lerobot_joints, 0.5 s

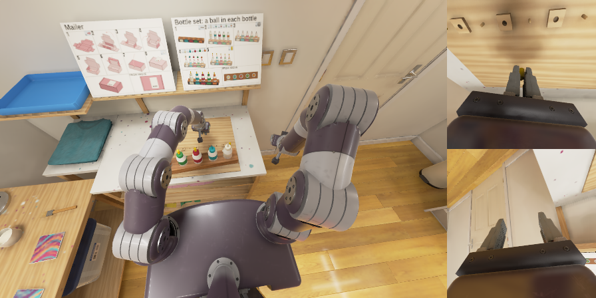R joints 23 1 46 119 1 -31 -1, 428 -350 195, 64 -29 -71, 41 91 0, 68. L joints -15 51 29 55 0 22 0, 622 34 78, 35 -10 -93, 27 96 0, 13. Torso joints 795. Base. Camera 14 -10 807, 54 -7 -84, -13 -99 0
{"right_j1.pos": 23.4, "right_j2.pos": 1.4, "right_j3.pos": 45.6, "right_j4.pos": 118.9, "right_j5.pos": 1.2, "right_j6.pos": -30.5, "right_j7.pos": -0.7, "right_grip.pos": 72, "left_j1.pos": -15.4, "left_j2.pos": 51.2, "left_j3.pos": 29.4, "left_j4.pos": 55.5, "left_j5.pos": 0.1, "left_j6.pos": 22.5, "left_j7.pos": -0.1, "left_grip.pos": 13, "t1.pos": 794.6, "forward.pos": 0.0, "left.pos": 0.0, "turn_left.pos": 0.0}

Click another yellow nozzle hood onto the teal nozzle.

{"right_j1.pos": 23.4, "right_j2.pos": 1.5, "right_j3.pos": 45.5, "right_j4.pos": 118.9, "right_j5.pos": 1.2, "right_j6.pos": -30.5, "right_j7.pos": -0.7, "right_grip.pos": 72, "left_j1.pos": -21.4, "left_j2.pos": 20.4, "left_j3.pos": 38.7, "left_j4.pos": 81.7, "left_j5.pos": 0.5, "left_j6.pos": 18.7, "left_j7.pos": -0.7, "left_grip.pos": 7, "t1.pos": 794.6, "forward.pos": -0.1, "left.pos": -0.1, "turn_left.pos": 0.0}
